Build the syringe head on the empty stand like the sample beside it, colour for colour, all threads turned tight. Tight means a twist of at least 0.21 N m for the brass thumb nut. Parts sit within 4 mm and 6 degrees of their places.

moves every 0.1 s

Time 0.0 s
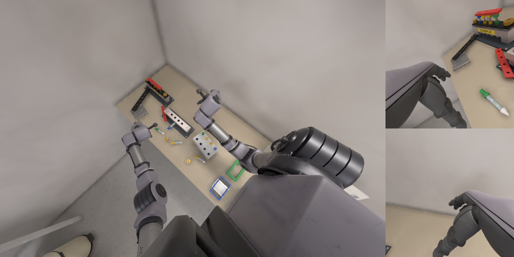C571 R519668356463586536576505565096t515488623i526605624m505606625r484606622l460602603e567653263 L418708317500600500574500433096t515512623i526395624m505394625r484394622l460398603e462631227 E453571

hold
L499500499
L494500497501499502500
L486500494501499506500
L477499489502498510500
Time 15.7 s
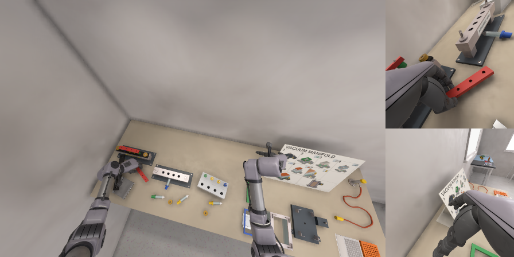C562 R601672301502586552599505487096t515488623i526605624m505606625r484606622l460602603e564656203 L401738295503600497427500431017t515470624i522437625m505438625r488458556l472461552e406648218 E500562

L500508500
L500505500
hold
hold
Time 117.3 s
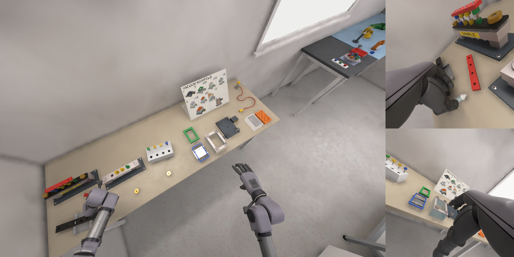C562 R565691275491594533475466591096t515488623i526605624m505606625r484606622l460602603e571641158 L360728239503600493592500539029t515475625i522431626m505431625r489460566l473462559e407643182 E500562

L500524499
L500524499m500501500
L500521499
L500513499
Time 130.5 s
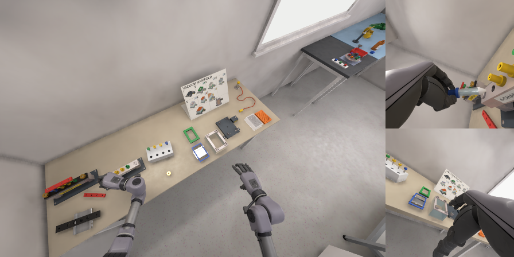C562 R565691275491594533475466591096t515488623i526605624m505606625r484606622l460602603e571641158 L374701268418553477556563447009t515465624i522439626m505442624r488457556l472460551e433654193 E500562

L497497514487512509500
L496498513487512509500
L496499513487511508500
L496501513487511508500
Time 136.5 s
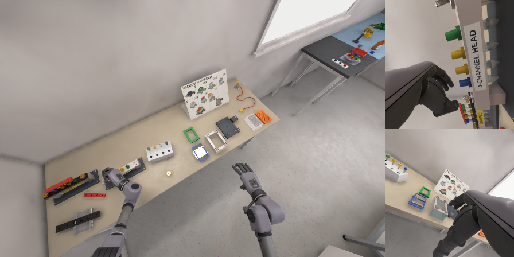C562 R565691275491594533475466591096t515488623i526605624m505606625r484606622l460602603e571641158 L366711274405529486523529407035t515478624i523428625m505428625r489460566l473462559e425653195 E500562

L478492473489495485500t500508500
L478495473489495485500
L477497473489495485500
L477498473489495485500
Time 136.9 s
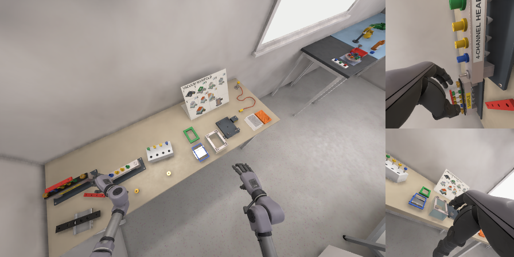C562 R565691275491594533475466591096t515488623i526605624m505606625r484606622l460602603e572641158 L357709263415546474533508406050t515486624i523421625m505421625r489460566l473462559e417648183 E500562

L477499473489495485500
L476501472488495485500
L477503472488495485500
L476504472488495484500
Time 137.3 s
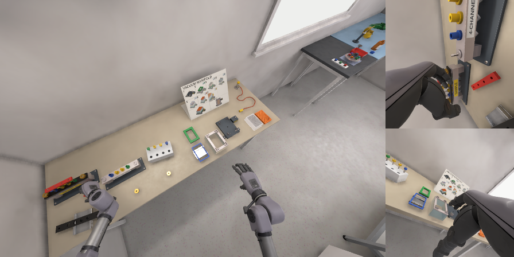C562 R565691275491594533475466591096t515488623i526605624m505606625r484606622l460602603e572641158 L348710251428557461538485409050t515486624i523421625m505421625r489460566l473462559e406641177 E500562

L476505472489494484500
L476506473489494484500
L477507473489495484500
L478507474489495485500
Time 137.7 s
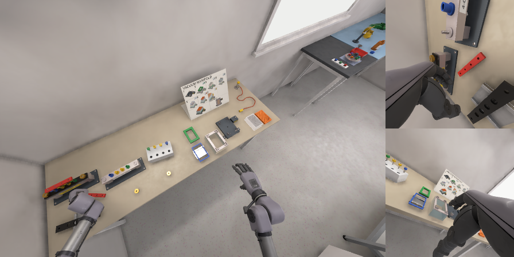C562 R565691275491594533475466591096t515488623i526605624m505606625r484606622l460602603e572641158 L339713239445564446538462416050t515486624i523421625m505421625r489460566l473462559e392632176 E500562

L481507477490495487500
L486506484493497490500
L491504489496498493500
L495502494
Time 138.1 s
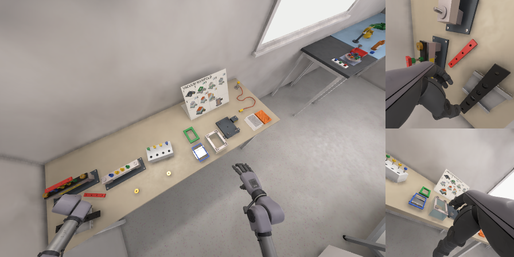C562 R565691275491594533475466591096t515488623i526605624m505606625r484606622l460602603e571641158 L333715231458565437535448422050t515486624i523421625m505421625r489460566l473462559e386627179 E500562

L498500498499499499500
hold
hold
hold
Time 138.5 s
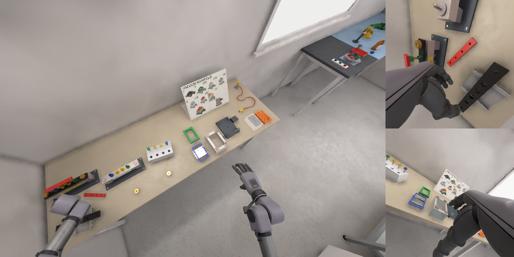C562 R565691275491594533475466591096t515488623i526605624m505606625r484606622l460602603e571641158 L332715230459565436535447423050t515486624i523421625m505421625r489460566l473462559e386626179 E500562

B504500507
B513499521
B522498537
B531498550
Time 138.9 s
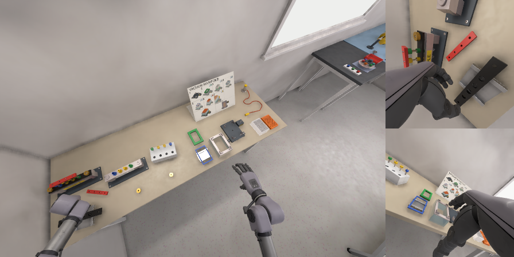C562 R564690278491594533475466591096t515488623i526605624m505606625r484606622l460602603e570640158 L332714233459565436535447423050t515486624i523421625m505421625r489460566l473462559e384625183 E500562

B538498561
L500500501 B543498569
B546497575
B546498575
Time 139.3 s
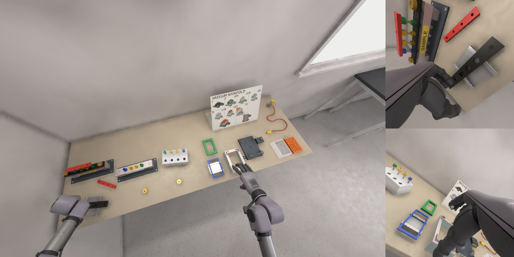C562 R563689278491594533474466590096t515488623i526605624m505606625r484606622l460602603e569639157 L331713231460565436536447423050t515486624i523421625m505421625r489460566l473462559e384624181 E500562

B545498574
B542498570
B538498563
B532498552
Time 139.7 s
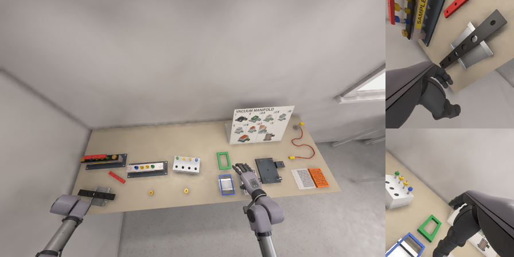C563 R563691274491594533474466590096t515488623i526605624m505606625r484606622l460602603e570641155 L331715228460565436536447423050t515486624i523421625m505421625r489460566l473462559e384626177 E500562

B523499537
B514499523
hold
hold
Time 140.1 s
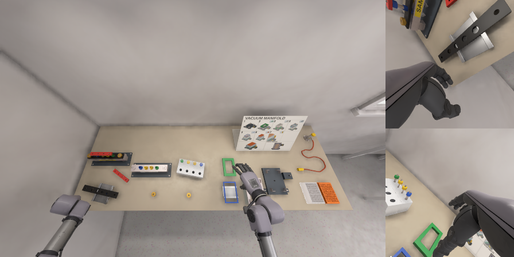C562 R564689276491594533476466591096t515488623i526605624m505606625r484606622l460602603e569640159 L331713234458565437535447423050t515486624i523421625m505421625r489460566l473462559e383625182 E500562

hold
hold
hold
hold
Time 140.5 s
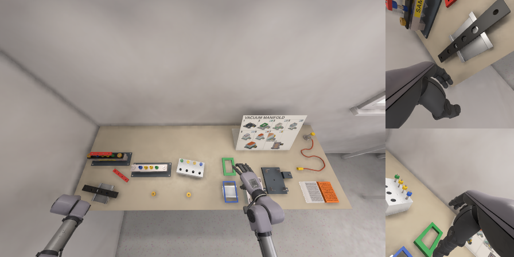C562 R564689276491594533476466591096t515488623i526605624m505606625r484606622l460602603e569640159 L331713234458565437535447423050t515486624i523421625m505421625r489460566l473462559e383625182 E500562

L502500503502501498500
L504501506504503496500
L506502510508505492500
L509504513511506489500
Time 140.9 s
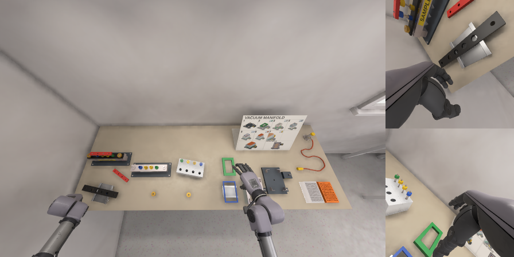C562 R564689276491594533476466591096t515488623i526605624m505606625r484606622l460602603e569640159 L333714238461573444527451417050t515486624i523421625m505421625r489460566l473462559e381622181 E500562

L509503516512507488500
L510503517513508487500
L510503517513508487500
L510504517513508487500
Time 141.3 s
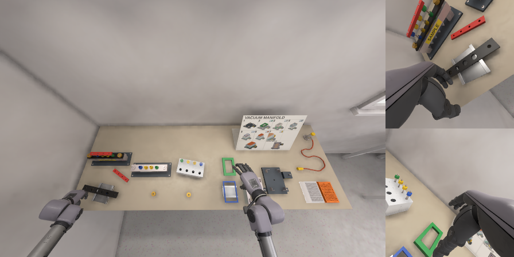C562 R563689276491594533476466591096t515488623i526605624m505606625r484606622l460602603e569640159 L338716245470588463509464407050t515486624i523421625m505421625r489460566l473462559e377616180 E500562

L510505517513508487500
L510505516513508487500
L510504516513508487500
L510505516512508487500
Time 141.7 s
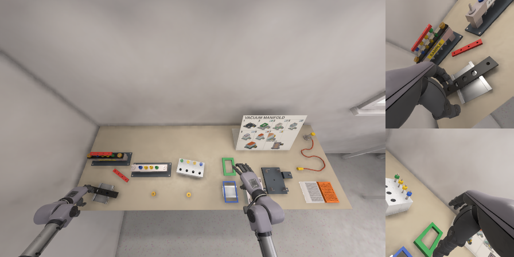C562 R564689276491594533476466591096t515488623i526605624m505606625r484606622l460602603e569640159 L342719253484597482492481402050t515486624i523421625m505421625r489460566l473462559e375614182 E500562

L509505516512507487500
L508504516511507488500
L507503512509506490500
L506502509507504493500
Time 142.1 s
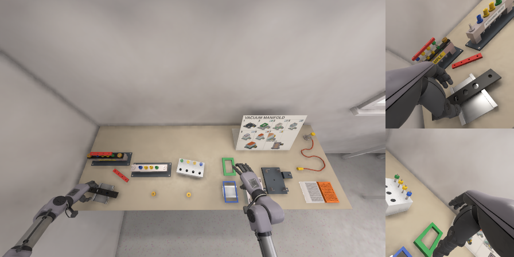C562 R564689276491594533476466591096t515488623i526605624m505606625r484606622l460602603e569640159 L346721259498600497482497402050t515486624i523421625m505421625r489460566l473462559e373615189 E500562

L504501505504502496500
hold
hold
hold
L500505500
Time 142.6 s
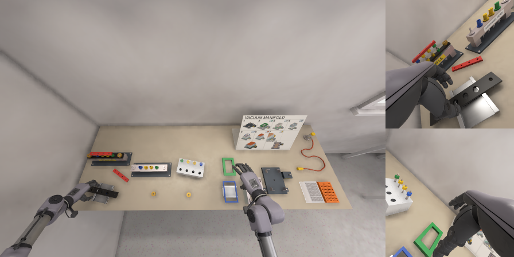C562 R564689276491594533476466591096t515488623i526605624m505606625r484606622l460602603e569640159 L346721260500600500480500402050t515486624i523421625m505421625r489460566l473462559e373615191 E500562

L500511501t500498500i500501500m500501500
L501519502t500495500i500502500m500502500
L501525502t500499500i500501500m500501500
L501524501
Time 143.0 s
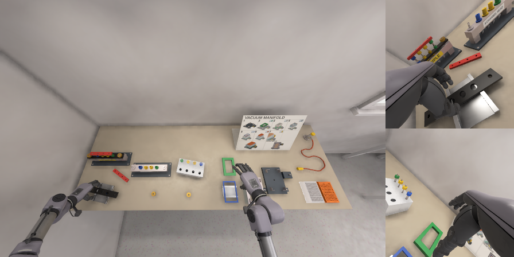C562 R564689276491594533476466591096t515488623i526605624m505606625r484606622l460602603e569640159 L347728261501600500481500402046t515483624i523422625m505423625r489460566l473462559e378623195 E500562

L501521501t500501500
L500514500
L500508500
L499503499500501501500
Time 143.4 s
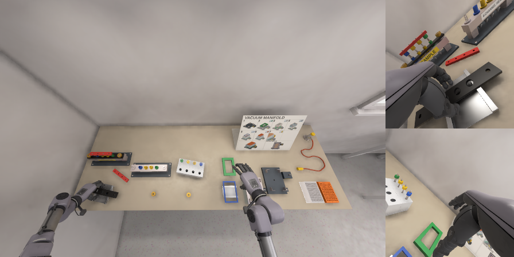C562 R564689276491594533476466591096t515488623i526605624m505606625r484606622l460602603e569640159 L347734261501600500480500402047t515484624i523422625m505422625r489460566l473462559e382628201 E500562

hold
L500500500500500500500
Lt500499500i500501500m500501500
Lt500495500i500505500m500504500
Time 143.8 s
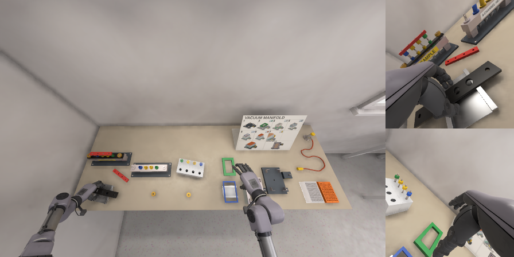C562 R564689276491594533476466591096t515488623i526605624m505606625r484606622l460602603e569640159 L347735261500600500480500402046t515484624i523423625m505423625r489460566l473462559e382628202 E500562

hold
Lt500496500i500505500m500504500
Lt500497500i500505500m500504500
Lt500497500m500504500
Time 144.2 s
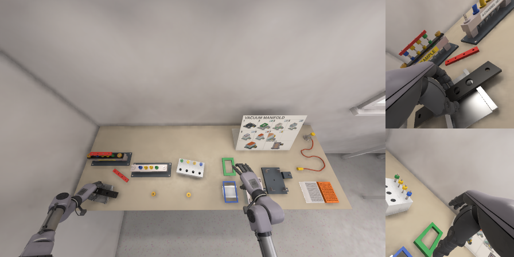C562 R564689276491594533476466591096t515488623i526605624m505606625r484606622l460602603e569640159 L347735261500600500480500402035t515479624i523429625m505428625r489460566l473462559e382628202 E500562

Lt500497500i500504500m500504500
Lt500501500i500499500m500504500
Lt500496500i500502500m500501500
Lt501484497i499507498m500505498r500500498l500500498
Lt502473493i499513497m500510496r500500497
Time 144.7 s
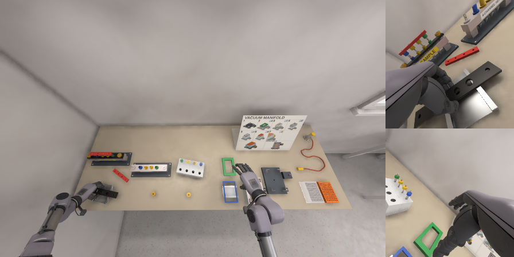C562 R564689276491594533476466591096t515488623i526605624m505606625r484606622l460602603e569640159 L347735261500600500480500402032t515477624i522431625m505431625r489460565l473462558e382628202 E500562

Lt503472491i499514496m500512495l500500497
Lt503472491i499515496m500514495r500500497
L500498501i499516496r500500497l500500498
L499496500l500500498
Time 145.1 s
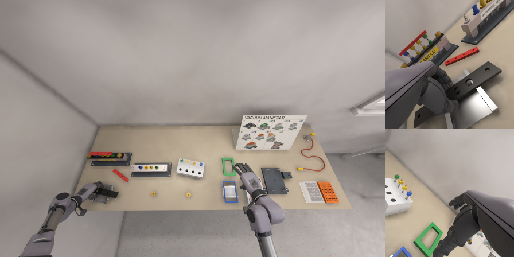C562 R564689276491594533476466591096t515488623i526605624m505606625r484606622l460602603e569640159 L347734261500600500480500402030t515476624i522431625m505431625r489460561l473462556e382628201 E500562

L499492500r500500497l500500498
L499488500
L500483500r500499497l500499498
L500479500
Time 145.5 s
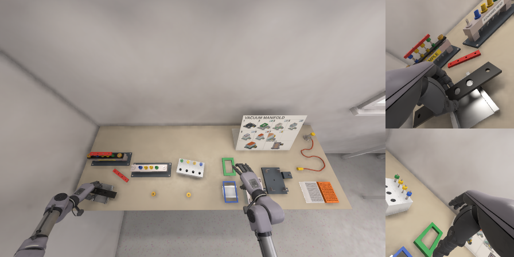C562 R564689276491594533476466591096t515488623i526605624m505606625r484606622l460602603e569640159 L347729261500600500480500402030t515476624i522431625m505431625r488459558l473462553e379624197 E500562

L500480500
L500484500r500499499l500499498
L501492500
hold
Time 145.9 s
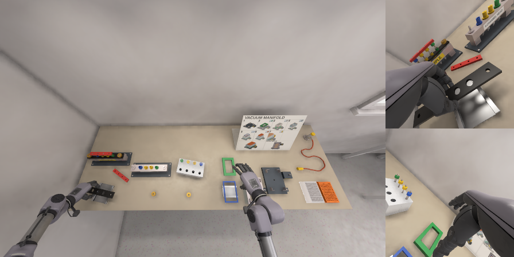C562 R563689276491594533476466591096t515488623i526605624m505606625r484606622l460602603e569640159 L347723261500600500480500402030t515476624i522431625m505431625r488458556l472461551e375618192 E500562

hold
hold
L506496503
L515492507500499500500
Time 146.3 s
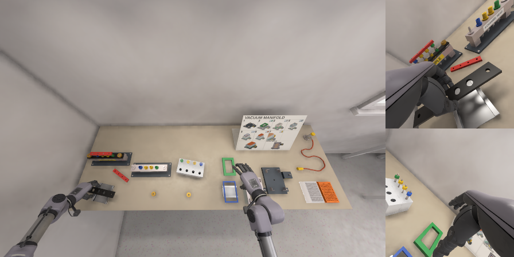C562 R564689276491594533476466591096t515488623i526605624m505606625r484606622l460602603e569640159 L348722262500600500480500402030t515476624i522431625m505431625r488458556l472461551e375618191 E500562

L527487512500498500500
L538483517500497500500
L546480520500497500500
L549480522500496499500
